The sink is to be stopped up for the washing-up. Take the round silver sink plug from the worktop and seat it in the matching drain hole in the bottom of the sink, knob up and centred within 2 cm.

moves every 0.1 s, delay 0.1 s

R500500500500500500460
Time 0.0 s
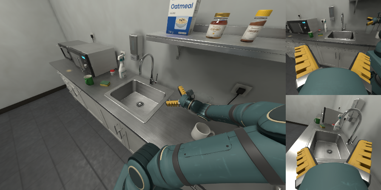C540 R544593362434507575566459562087e562532265 L376583254538507592590522461087e418529180

R501502503498501500460
R503505507496503500460
R505509513492506500500
R507512518488509500500
R507513519486511499470
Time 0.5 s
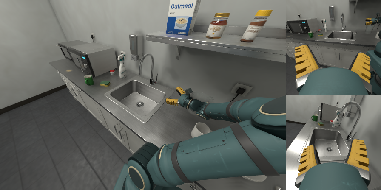C540 R546596366439514578570465562062e561531268 L376583254538507592590522461087e418529180

R506513518486511499500
R506512516486511499500
R506511515486511499500
R505511514486512500500
R504511514486511500500
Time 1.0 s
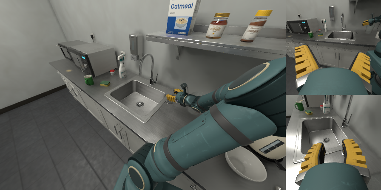C540 R549602376456536582582479553045e552524279 L376583254538507592590522461087e418529180

R505511514486511499500
R506511514486511499500
R505511513486511499500
R505511513486511499500
R505511513486511500500
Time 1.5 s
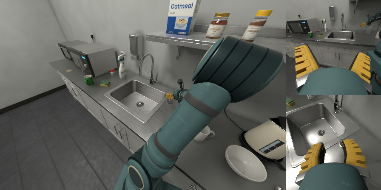C540 R552608383473558577592491539045e539519292 L376583254538507592590522461087e418529180

R504512513486511500500
R504513513486511499500
R504513513486511499500
R504513513486511500500
R505514513486511500500
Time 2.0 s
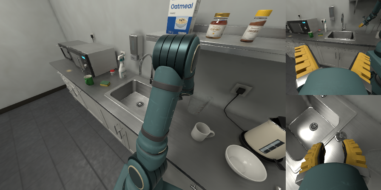C540 R554615390488577563598498521045e520520312 L376583254538507592590522461087e418529180

R505515514485511499500
R504516514486511499500
R503519513486511500500
R503521513487510500500
R503518511491507499500
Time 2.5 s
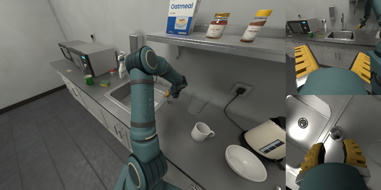C540 R557624398499591541600501501045e499533336 L376583254538507592590522461087e418529180

R501514507495504500500
R501507502
hold
hold
R499500500
hold
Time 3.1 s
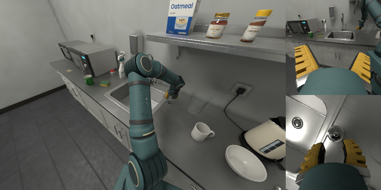C540 R557629400501594535600501495045e495541344 L376583254538507592590522461087e418529180

R500501501
R503504505
R505508510500500499500
R506516513
R504522515
R503522512
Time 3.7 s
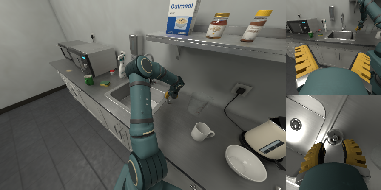C540 R559633404502594535600500495045e496546348 L376583254538507592590522461087e418529180

R501519508
R500513504
R501507502500500500460
R500504502500500500460
R500502501500500500460
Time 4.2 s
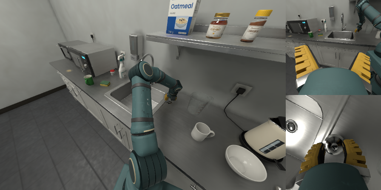C540 R560642408502594534600500496045e498553353 L376583254538507592590522461087e418529180

R500501500500500500461
hold
hold
hold
hold
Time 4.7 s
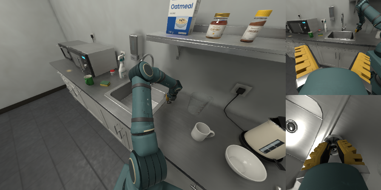C540 R560643408502594534600500495015e498553353 L376583254538507592590522461087e418529180

hold
R500496501
R499488501
R495476502
R488469505
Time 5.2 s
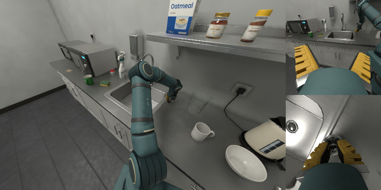C540 R559640408502594534600500495014e497552352 L376583254538507592590522461087e418529180

R476472511500499500500e482488489
R464481518500498500500
R458496521
R456509521500498500500
R458519521
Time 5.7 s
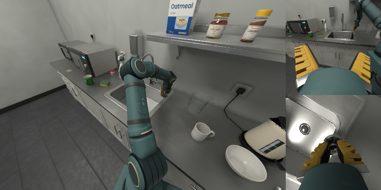C540 R545629416501594534600500497013e488547347 L376583254538507592590522461087e418529180

R459524520500498500500
R460527519500497500500e479520507
R462528518501497500500e480522508
R464530518501498500500
R464532518500498500500
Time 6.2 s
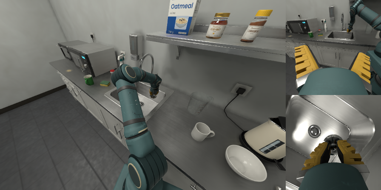C540 R522642426500594534600500502013e477557351 L376583254538507592590522461087e418529180

R465533517500498500500
R465534516500498500500
R468535515501498500500
R470538515501498500500
R473540513500498500500
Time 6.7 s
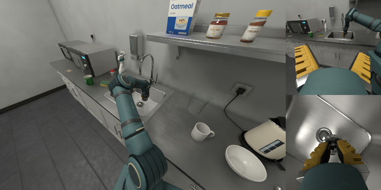C540 R503661435499594534600499506013e469572355 L376583254538507592590522461087e418530180

R476540511e493538508
R482539509e496535506
R488534506501499500500e500527505
R493526504e502520504
R497518502e500516502
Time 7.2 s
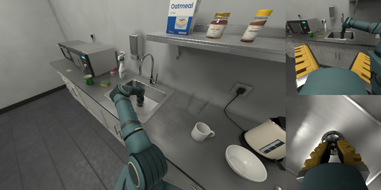C540 R491682441498594534600499508013e466590358 L376583254538507592590522461087e418529180

R498513501
R499513499
R499516499
R499518499
hold
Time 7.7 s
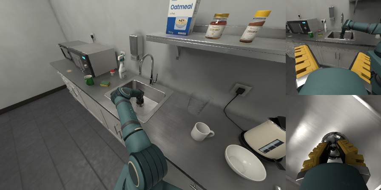C540 R490687442498593536600499508017e466595360 L376583255538507592590522461087e418530181

R499514500
hold
hold
R499511500499500500540
R499511500499500500540
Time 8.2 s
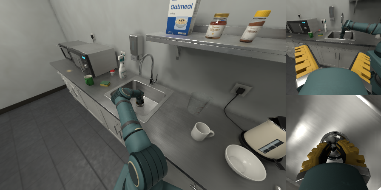C540 R490688442498593535600499508017e466595360 L376583255538507592590522461087e418530181

R499510500499500501540
R499509500499500501540
R500505502500500500540
R500502500500500500538
R501498500
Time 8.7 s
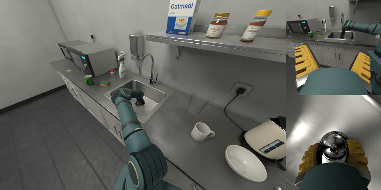C540 R490689442498594534600500508059e467596359 L376583254538507592590522461087e418529180

R501495500
R500491498
R501485495
R504476490
R507467485
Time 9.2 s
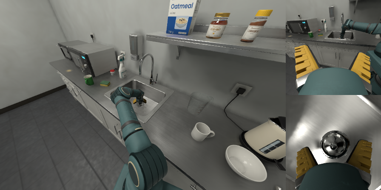C540 R491686440497594535600500508087e466592359 L376583254538507592590522461087e418529180

R512461481
R517458478e500457487
R522458476e503459487
R524460475
R527462475
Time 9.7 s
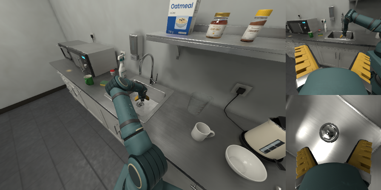C540 R498665430497594535600500508087e466570353 L376583254538507592590522461087e418529180

R530464475
R529468476
R525473479
R518481486
R512489492
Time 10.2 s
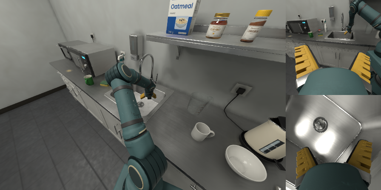C540 R513646417497594535600500508087e474550345 L376583254538507592589522461087e418530180

R506496496
hold
hold
hold
hold
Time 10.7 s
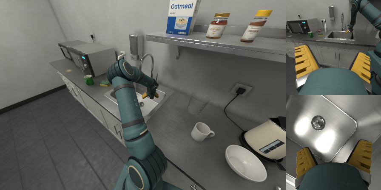C540 R516643415497594535600500508087e476548344 L376583254538507592590522461087e418530180

hold
hold
hold
hold
hold
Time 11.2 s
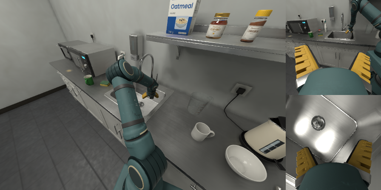C540 R516643415498594535600500508087e476548344 L376583254538507592590522461087e418529180

done
